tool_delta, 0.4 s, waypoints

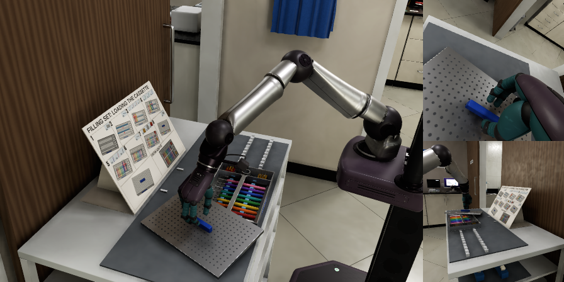R 4 714 866, 10 99 12, -65 15 -74, 30, tips 15 25 124, 24 69 125, 6 69 125, -10 40 66, -22 39 60. Base. Camera 1646, 2 48 88, 100 -5 0

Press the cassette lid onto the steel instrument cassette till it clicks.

R500501506500500500499t500500500i500500500m500500500r500500500l500500500 B500500500
